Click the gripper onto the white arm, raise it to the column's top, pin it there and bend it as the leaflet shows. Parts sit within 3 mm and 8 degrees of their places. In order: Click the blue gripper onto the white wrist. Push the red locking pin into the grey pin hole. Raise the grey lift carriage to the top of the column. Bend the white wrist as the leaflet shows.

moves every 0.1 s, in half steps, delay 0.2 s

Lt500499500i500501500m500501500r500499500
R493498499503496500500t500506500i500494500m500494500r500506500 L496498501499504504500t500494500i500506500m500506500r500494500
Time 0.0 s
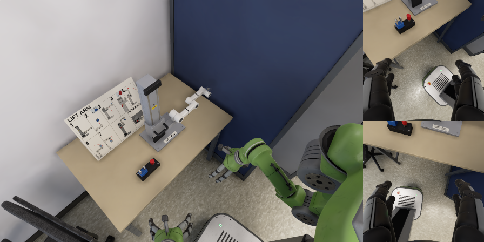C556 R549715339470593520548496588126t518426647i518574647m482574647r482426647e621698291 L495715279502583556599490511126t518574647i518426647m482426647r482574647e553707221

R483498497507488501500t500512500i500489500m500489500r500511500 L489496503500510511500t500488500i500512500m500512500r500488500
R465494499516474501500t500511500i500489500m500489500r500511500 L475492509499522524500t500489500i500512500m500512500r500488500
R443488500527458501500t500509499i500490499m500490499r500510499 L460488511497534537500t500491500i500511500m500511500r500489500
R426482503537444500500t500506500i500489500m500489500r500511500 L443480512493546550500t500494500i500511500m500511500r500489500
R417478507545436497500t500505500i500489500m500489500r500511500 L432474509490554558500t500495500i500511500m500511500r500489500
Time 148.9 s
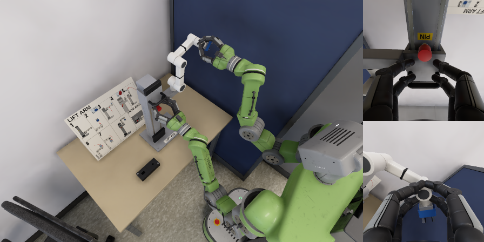C556 R523632435427499569549428550000t520498643i518508644m482518646r482485646e589706379 L478685399429474566432500427036t519526646i518474646m482475647r482527647e549759314

R499510490490498508500i500481489 Lm500481501
Rt499510494i500481490m500472487
Rr500526487 Li500499500
Ri500482490m500473487 Lm500481502
Lm500480502
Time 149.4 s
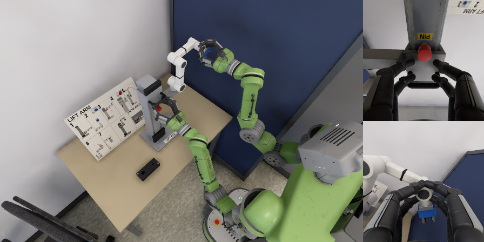C556 R524636436428499569557443559000t520498643i518508644m482518646r482485646e590709379 L478685399429474566432500427036t519526646i518474647m482475646r482526647e549759314

Rm500473488r500525487
R498500489497498501500
R498502489492498505500r500526487
R498502489485498512500i500481490 Lm500479502
R496506488476498523500m500472487 Li500498499
R495508485466498531500
R495510485460496536500 Lm500478502
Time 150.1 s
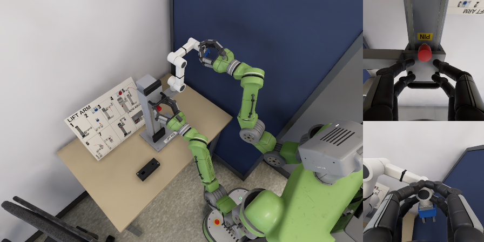C556 R524636436428500569559448561000t520498643i518508644m482519646r482485646e590709379 L478685399429474566432500427036t519526646i518474647m482475646r482526647e549759314

R494508484459496538500
R492510483459496538500 Li500498501
R492508483463496536500 Lm500477502
R492508483469498530500e495508497
R492506483477498521500e494506498
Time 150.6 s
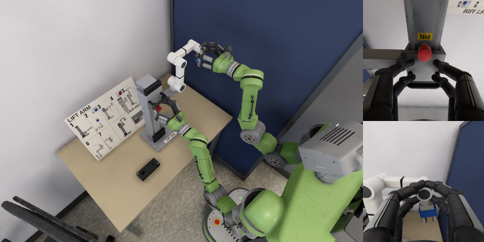C556 R524638436428500569569488572000t520498643i518509644m482520646r482487646e591711378 L478685399429474566432500427036t519526646i518474646m482475646r482527647e549759314

R494502484487496513500e496504500 Lm500476502
R495498485m500471487r500524487e499500502
R501496491i500481490e501500506 Li500498501
R505496496e505498508
R507494497499498502500e503498507 Lm500475502
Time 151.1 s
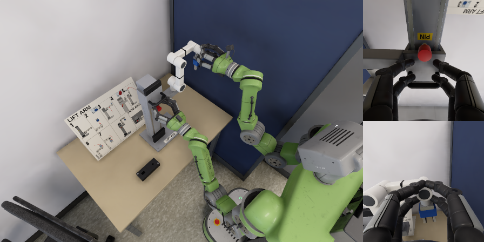C556 R524640435428500569569511572000t520498643i518509644m482520646r482487646e591712378 L478685399429474566432500427037t519526646i518474646m482475646r482526647e549760314

Ri500481490r500526487e500498504
Rt499510494i500480489m500471487r500527486 Li500501500
Rm500470486 Lr500516502
hold
Li500501499
Rt499511493 Lm500477502r500517502
R506496494
Rt499510494m500471487
Rt499502497i500489494m500480491r500518491
Rt499485502i500507501m500497498r500499498 Lr500518502
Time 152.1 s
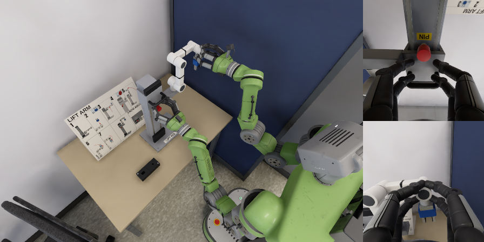C556 R524640436427501568568511572000t520498643i518508644m482519646r482486646e592711379 L478685398429474566432500427037t519526646i518474646m482473647r482525646e549759314

Rt499474503i500520503m500510500r500486500
Rt499474504i500523504m500512501r500484501
Ri500519502m500512501r500485501
R506502499t500495500i500508500m500505500r500494500 Lr500519502
Ri500502500m500501500r500499500
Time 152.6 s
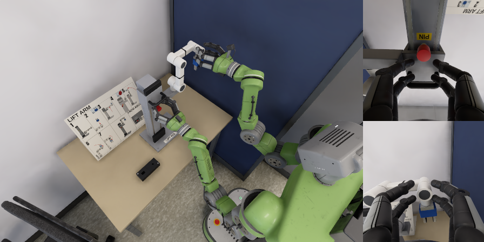C556 R524639435427500568568512573039t519472647i518526647m482528646r482473647e592711379 L478685398429474566432500427037t519526646i518474646m482473647r482525646e549759314

Rt500501500i500499500
hold
Lr500520502
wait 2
L503492499
L506498499r500521502
R508496495 L510502495m500478502
R510496492 L516504489m500484501
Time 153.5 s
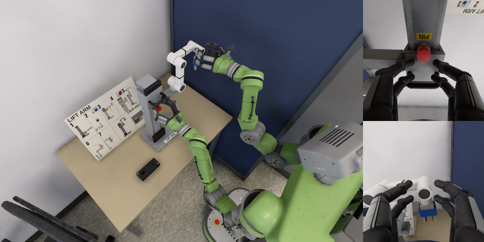C556 R524640435427500568568512573044t519470647i518530647m482530646r482470647e592712379 L478685398429474566432500427037t519526646i518474646m482470648r482528647e549759314

R520496484 L525506476m500498500r500510500
R530496472 L535512468m500515498r500501500
R545498460 L544520461m500519498r500490499
R551500454 L548518459m500515498r500484498
R555500452 L544514461r500486498
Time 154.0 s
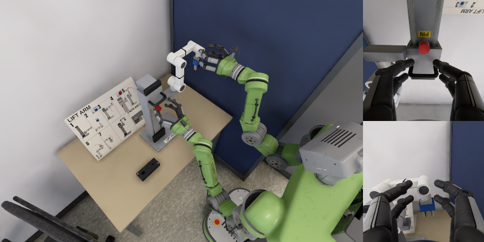C556 R529639431427500568568512573044t519470647i518530647m482530646r482470647e593713377 L484686393429473566432500427037t519526646i518474646m482462648r482543648e552762310

R551498454 L538510467r500491499
R539498465 L527508477
R524498477 L514504485
L505502496r500499500
R504498498
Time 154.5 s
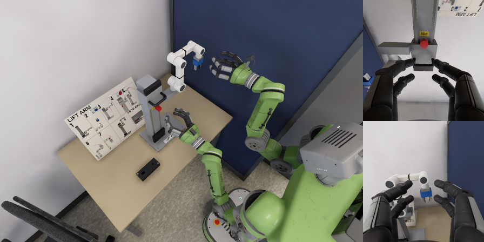C556 R540640420427500568568512573044t519470647i518530647m482530646r482470647e596715372 L493689384429474566432500427037t519526646i518474646m482473647r482527647e559766301

hold
hold
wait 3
L498500499
R500498500 L498502499
hold
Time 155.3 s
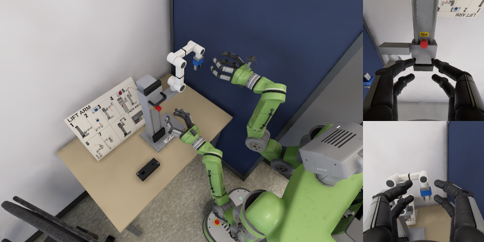C556 R541639420427500568568512573044t519470647i518530647m482530646r482470647e597715372 L493689384429474566432500427037t519526646i518474646m482473647r482527647e559766301

R501498498
hold
hold
hold
hold
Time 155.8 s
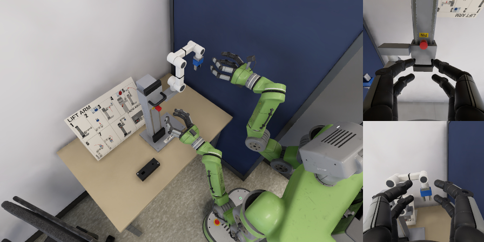C556 R541639420427500568568512573044t519470647i518530647m482530646r482470647e597715372 L493689384429474566432500427037t519526646i518474646m482473647r482527647e559766300

hold
hold
hold
hold
hold
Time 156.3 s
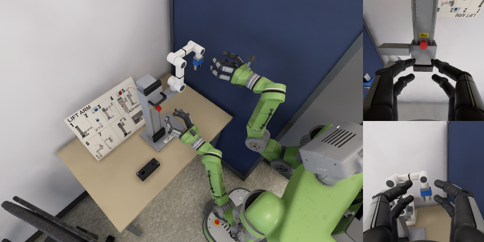C556 R541639420427500568568512573044t519470647i518530647m482530646r482470647e596715372 L493689384429474566432500427037t519526646i518474646m482473647r482527647e559766300

done
